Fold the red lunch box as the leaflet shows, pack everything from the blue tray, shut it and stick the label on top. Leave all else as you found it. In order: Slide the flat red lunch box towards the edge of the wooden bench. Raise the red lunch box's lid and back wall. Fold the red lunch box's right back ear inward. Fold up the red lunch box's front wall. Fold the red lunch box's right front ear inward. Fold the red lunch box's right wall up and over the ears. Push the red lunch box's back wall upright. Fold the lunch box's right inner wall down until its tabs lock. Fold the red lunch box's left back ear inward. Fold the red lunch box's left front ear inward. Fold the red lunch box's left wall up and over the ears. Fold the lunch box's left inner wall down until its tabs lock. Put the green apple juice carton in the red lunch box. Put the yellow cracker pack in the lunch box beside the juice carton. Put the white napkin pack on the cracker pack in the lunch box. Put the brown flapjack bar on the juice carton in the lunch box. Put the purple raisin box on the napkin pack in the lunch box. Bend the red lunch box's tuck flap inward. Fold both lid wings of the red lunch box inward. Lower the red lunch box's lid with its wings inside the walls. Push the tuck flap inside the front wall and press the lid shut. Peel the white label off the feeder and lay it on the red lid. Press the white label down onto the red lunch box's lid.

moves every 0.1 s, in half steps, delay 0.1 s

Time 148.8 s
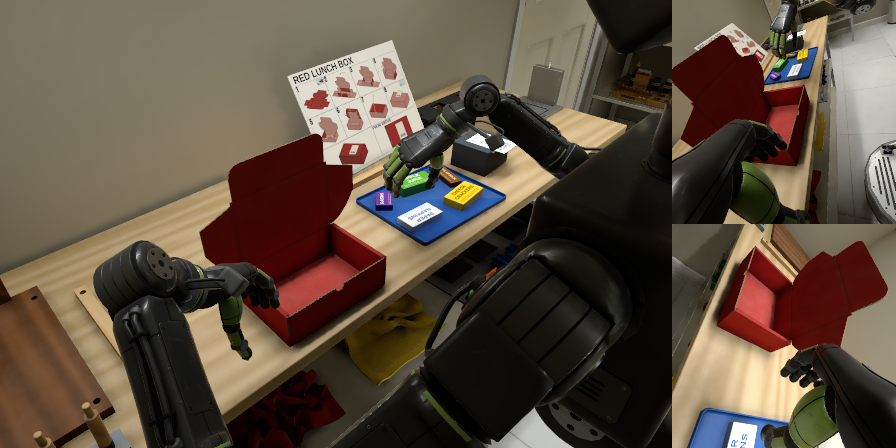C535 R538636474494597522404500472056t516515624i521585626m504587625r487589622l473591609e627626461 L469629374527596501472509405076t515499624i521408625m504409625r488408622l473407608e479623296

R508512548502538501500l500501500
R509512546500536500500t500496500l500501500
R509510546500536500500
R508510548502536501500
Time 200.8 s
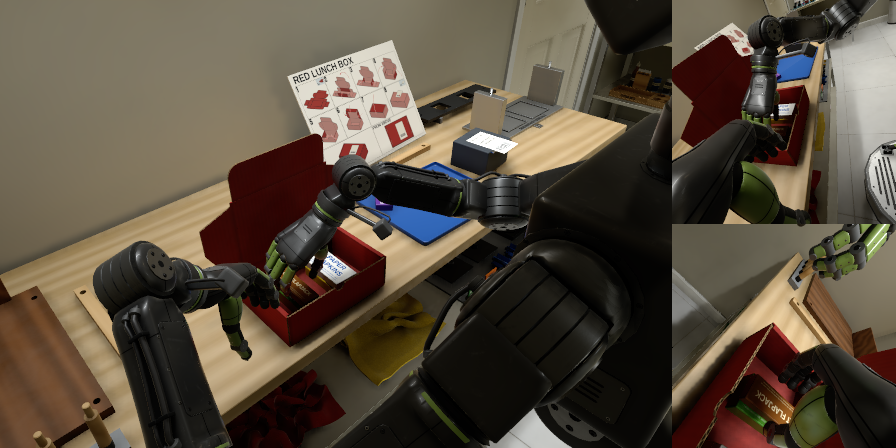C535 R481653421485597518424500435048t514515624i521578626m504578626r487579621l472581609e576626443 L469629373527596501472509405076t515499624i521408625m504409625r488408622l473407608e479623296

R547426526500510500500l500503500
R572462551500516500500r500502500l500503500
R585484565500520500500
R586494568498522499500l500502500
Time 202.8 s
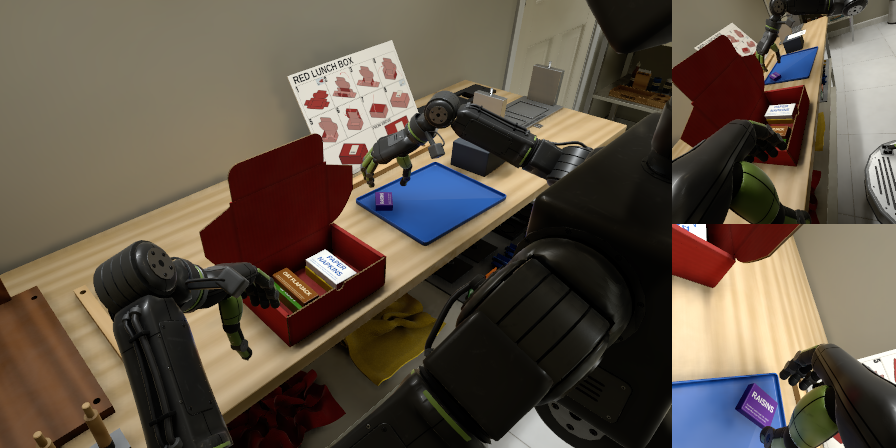C535 R528652507502597524400500505060t515509624i521584626m504584626r487584621l473587609e616622463 L469629374527596500472509405076t515499624i521408625m504409625r488408622l473407608e479623296

R500498500
hold
R501502498t500501500m500499500r500498500l500498500
R502522496t500506500i500497500m500498500
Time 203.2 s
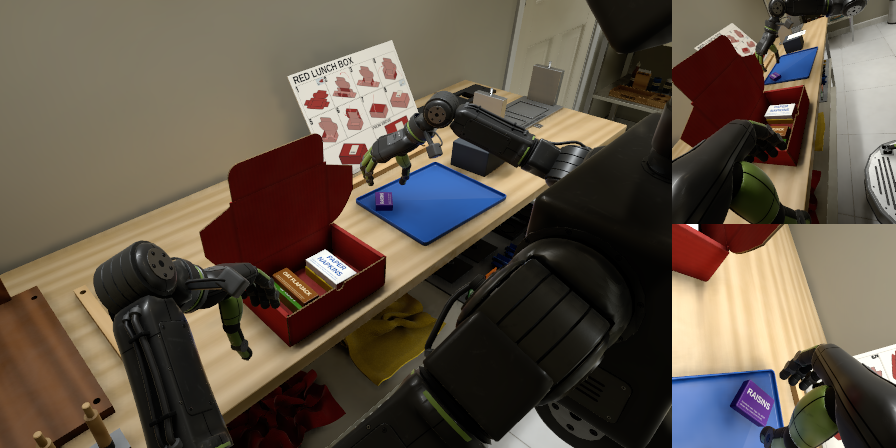C535 R528652507501597525400500505060t515509624i521584626m504584626r487584621l473587609e616622463 L469629373527596501472509405076t515499624i521408625m504409625r488408622l473407608e479623296

R501544494t500501500i501500500m500499500
R503548495t500506500i500497500m500498500
R502542496t500499500i501500500m500499500
R501532498
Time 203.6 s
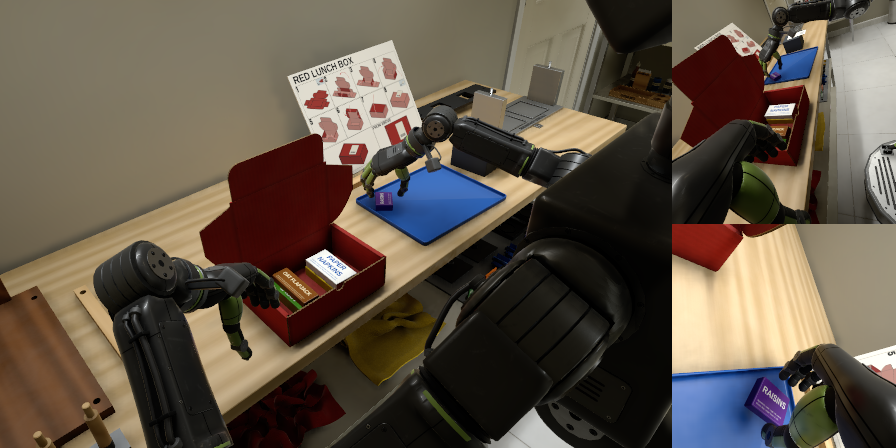C535 R528661506501597525400500505053t516514624i521582626m504582626r487583621l473585609e617625461 L469629374527596500472509405076t515499624i521408625m504409625r488408622l473407608e479623296

R501526498i500501500
R501514498
hold
hold
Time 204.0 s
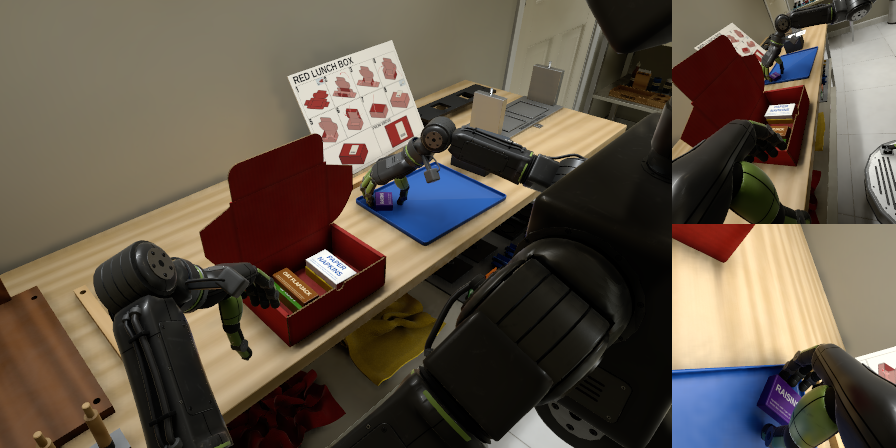C535 R528666506501597525400500505055t515512624i521582626m504582626r487582621l473585609e617627460 L469629374527596501472509405076t515499624i521408625m504409625r488408622l473407608e479623296

Rt500506500i500494500m500494500r500494500l500495500
Rt500512500i500488500m500488500r500488500l500489500
Rt500512500i500488500m500487500r500488500l500490500
Rt500511500i500489500m500492500r500489500l500490500
Rt500502499i500498499m500499499r500495500
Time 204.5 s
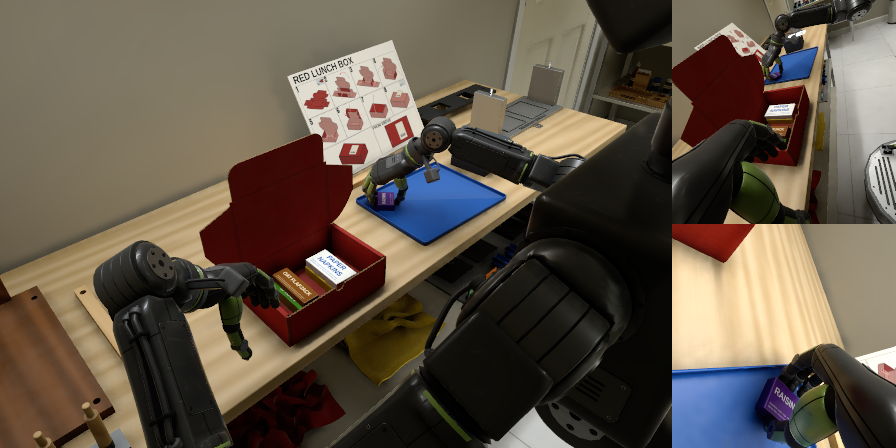C535 R528666506501597525400500505039t515519625i521573626m504572626r487571621l473574610e617627460 L469629374527596501472509405076t515499624i521408625m504409625r488408622l473407608e479623296

Rt500510498i500496499m500499499r500499500
Rt501517496i500494498m500497498r500499500
Rt501518496i500492498m500496498
Rt500519496i499490498m500493498l500498500
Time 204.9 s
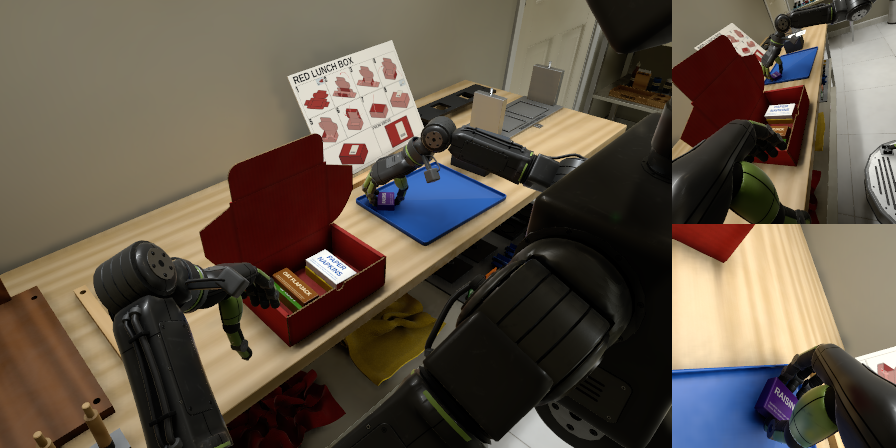C535 R528666506501597525400500505037t516520624i521573625m504573626r487569622l473569610e617627460 L469629374527596501472509405076t515499624i521408625m504409625r488408622l473407608e479623296

Rt500518496i499489498r500497499
hold
hold
hold
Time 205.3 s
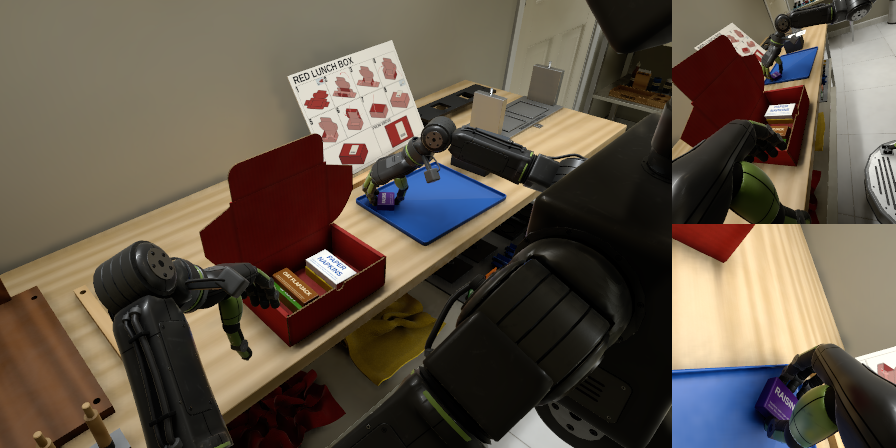C535 R528666506501597525400500505037t516520624i521572626m504572626r487568621l473568610e617627460 L469629374527596501472509405076t515499624i521408625m504409625r488408622l473407608e479623296

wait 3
R503496499
R503488499
R503472499
R501440498
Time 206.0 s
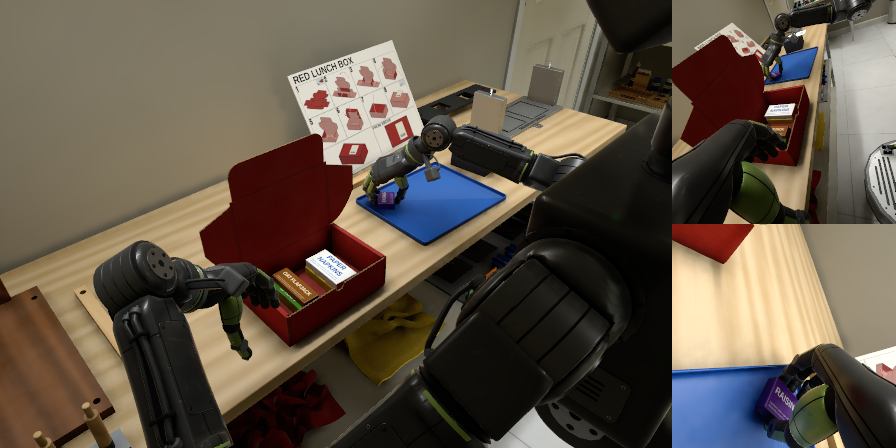C535 R528663506501597525400500505037t516520624i521572626m504572626r487568621l473568610e617627461 L469629374527596501472509405076t515499624i521408625m504409625r488408622l473407608e479623296

R501418498
R503440499t499518496r501500500
R503478499
hold
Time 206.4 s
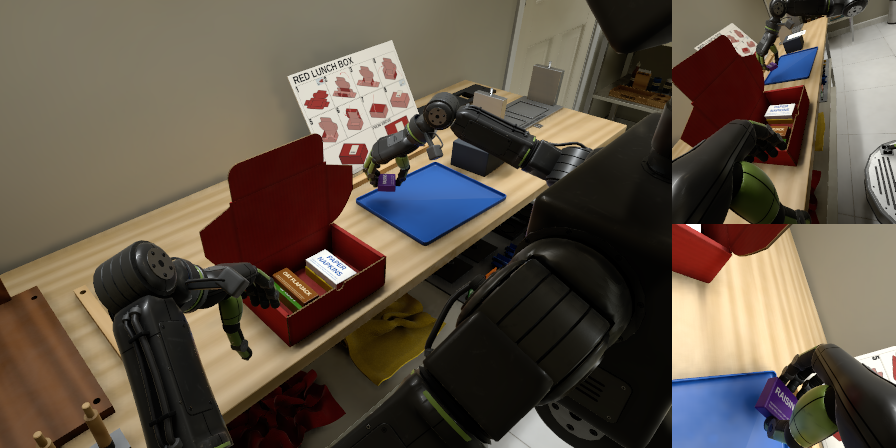C535 R528652506501597525400500505037t515520624i521572626m504572626r487568621l473568610e616623463 L469629373527596501472509405076t515499624i521408625m504409625r488408622l473407608e479623296

hold
R504486456500490500500
R503474415500478500500
R506470398500474500500
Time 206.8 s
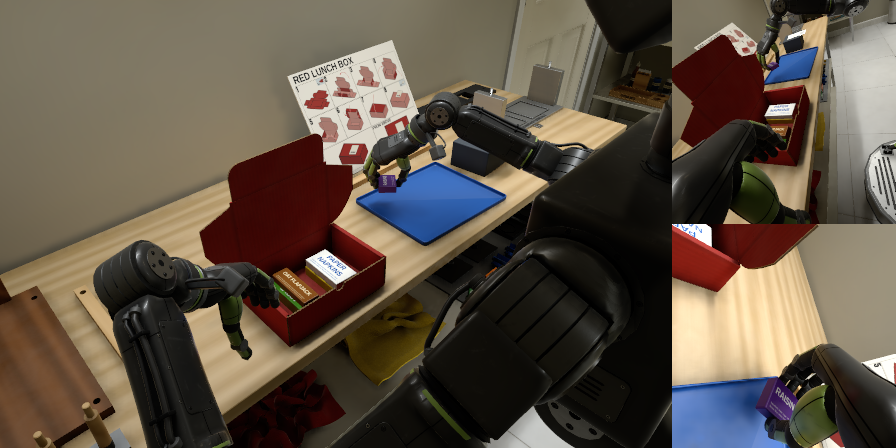C535 R528650500500597525400500500037t515520624i521572626m504572626r488568621l473568610e617623463 L469629374527596500472509405076t515499624i521408625m504409625r488408622l473407608e479623296

R504472397498474499500
R503472399498474499500
R502474398498474499500
R494474399500472500500
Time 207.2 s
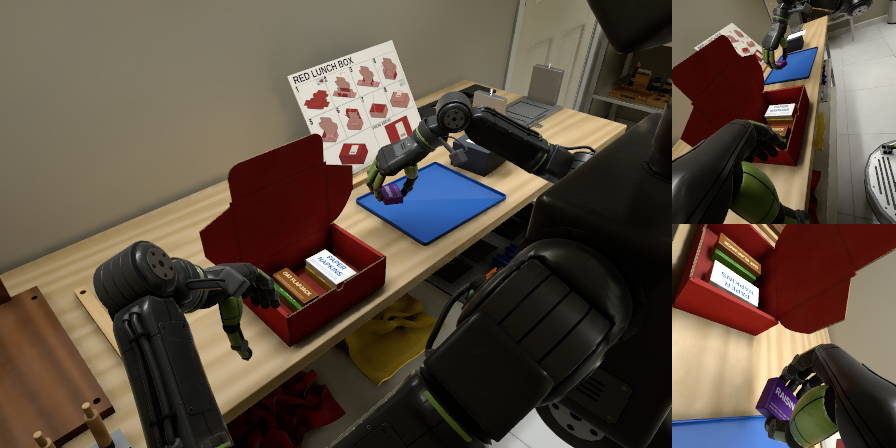C535 R528643475495597524402500478037t515520624i521572626m504572626r488568621l473568610e621625462 L469629374527596500472509405076t515499624i521408625m504409625r488408622l473407608e479623296

R483476402500472500500
R466482408498472499500
R448488416498470499500
R433496427500472500500
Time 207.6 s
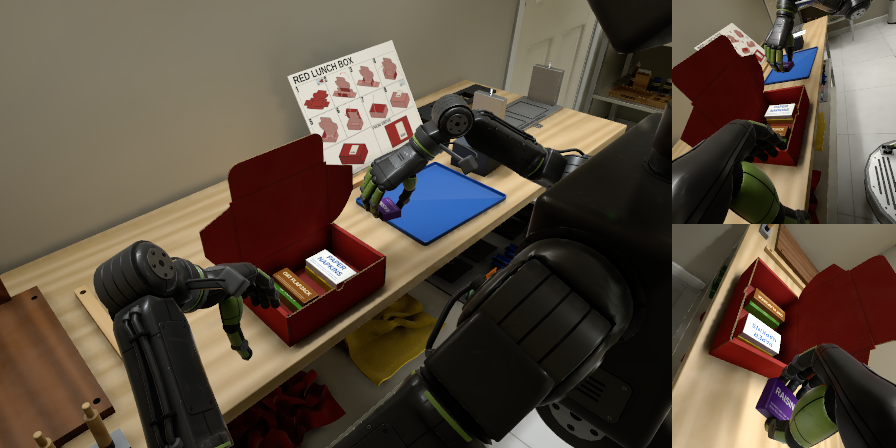C535 R522640457490597522408500460037t515520624i521572626m504572626r488568621l473568610e616626461 L469629373527596501472509405076t515499624i521408625m504409625r488408622l473407608e479623296

R427500434500474500500
R422500439500474500500
R422504443499474502500
R433520456499480502500
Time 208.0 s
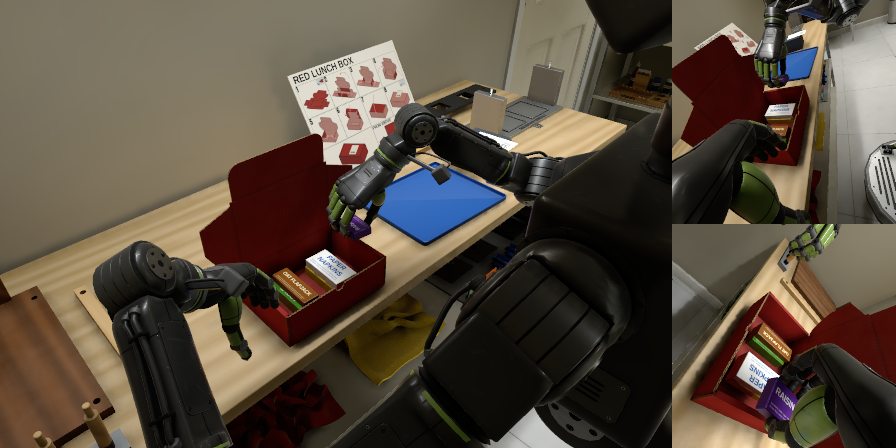C535 R503641442486597520420500440037t515520624i521572626m504572626r488568621l473568610e594625457 L469629373527596501472509405076t515499624i521408625m504409625r488408622l473407608e479623296

R450538470499486502500
R473552487499492502500
R491556500
R500542504
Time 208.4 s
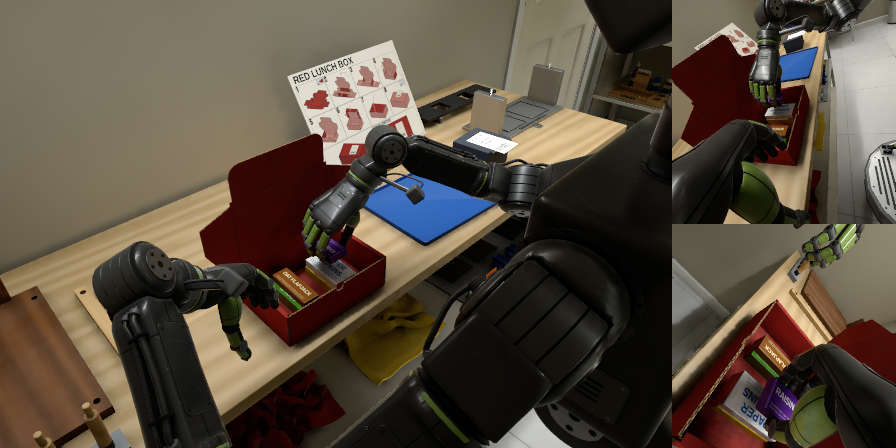C535 R495651438485597518424500435037t515520624i521572626m504572626r488568621l473568610e590627452 L469629373527596501472509405076t515499624i521408625m504409625r488408622l473407608e479623296

R504524502
R504514502
R502514501
R502508501
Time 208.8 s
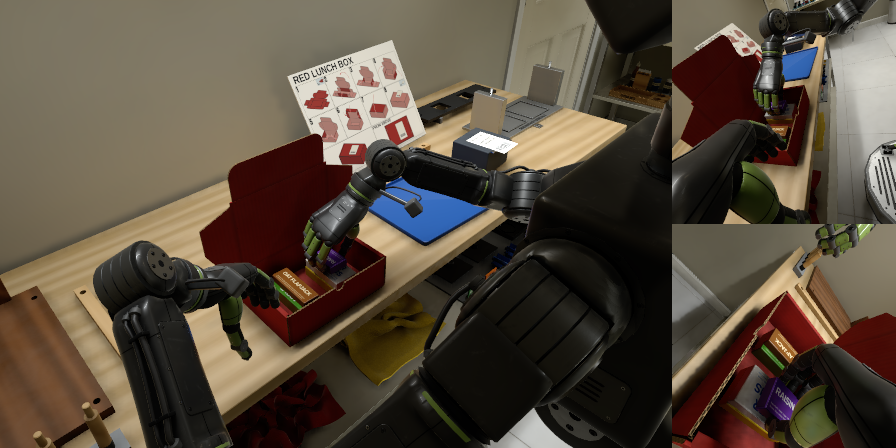C535 R495655438484597518424500435037t515520624i521572626m504572626r488568621l473568610e591629451 L469629373527596501472509405076t515499624i521408625m504409625r488408622l473407608e479623296

Rt501518496i500490498r499500501
hold
hold
Rt500509499i500495499m500497499r500501500
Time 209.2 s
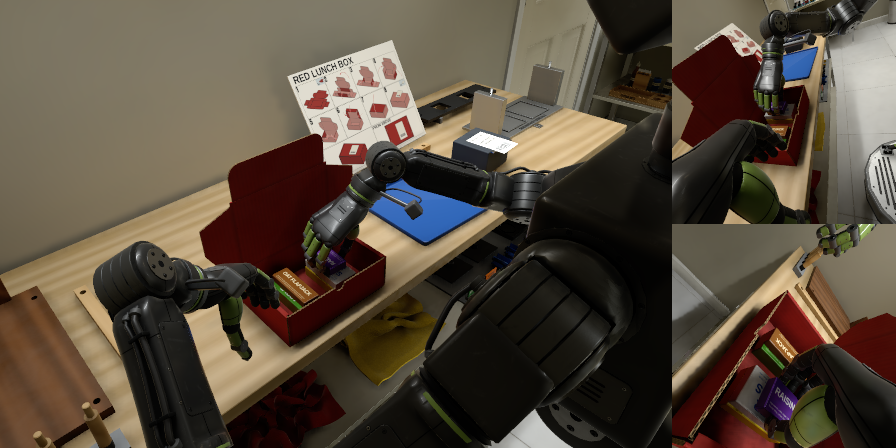C535 R495656438483597518424499435037t515520624i521572626m504572626r487568621l473568610e591629451 L469629373527596501472509405076t515499624i521408625m504409625r488408622l473407608e479623296

Rt499500500i500499500m501500500r501500500
Rt500498500i500502500m500502500r500502500l500502500
R504504500t500496500i500504500m500504500r500505500l500505500
Rt500492500i500509500m500510500r500509501l500513500
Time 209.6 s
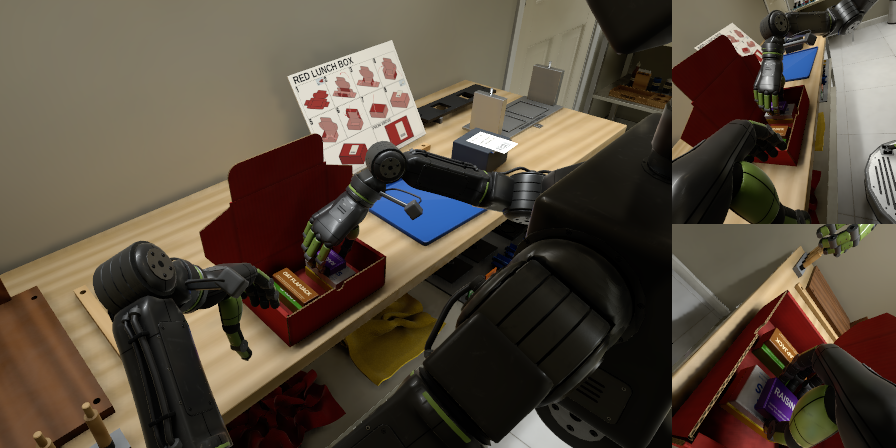C535 R495656438483597518424499435041t515518624i521574626m504574626r487568620l473568610e591629451 L469629373527596501472509405076t515499624i521408625m504409625r488408622l473407608e479623296

Rt500493500m500508500r500512502l500512500
Rt500497500i500505500r501515501l500510499
Ri500501500m500500499r501512501
Rr500509500
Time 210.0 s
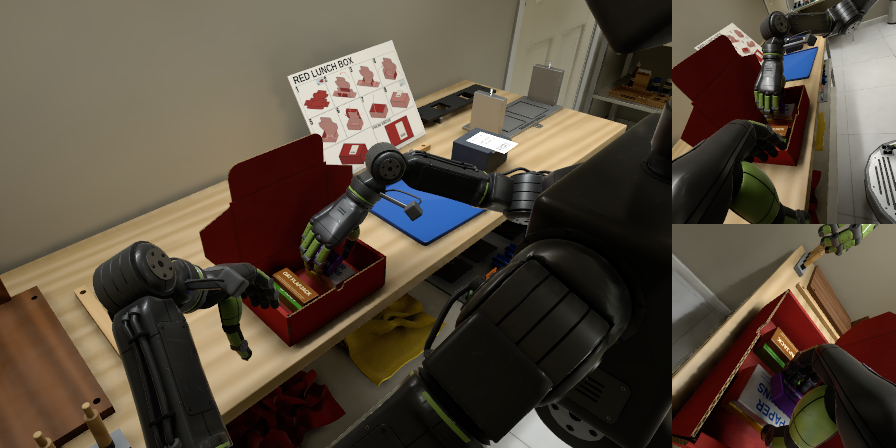C535 R495657438484597518424500435056t515512625i521582626m504582626r488583621l473582609e591629451 L469629374527596501472509405076t515499624i521408625m504409625r488408622l473407608e479623296

Rr500499500
R503484499r500495500
R503462499r500494500
R502460501
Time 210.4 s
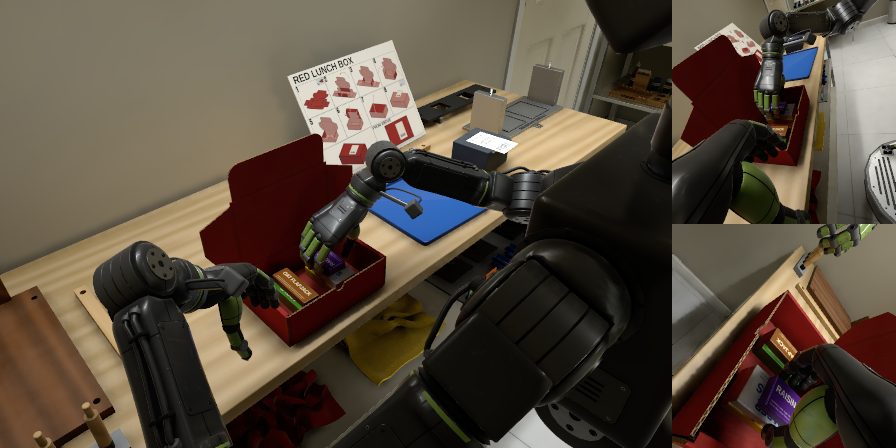C535 R495653438484597518424500435054t515512625i521582626m504581625r488583622l473583609e590628452 L469629373527596501472509405076t515499624i521408625m504409625r488408622l473407608e479623296

R503480499
R503494499
hold
hold
R513456498497504501500t500505500i500495500m500495501r500495500l500494500
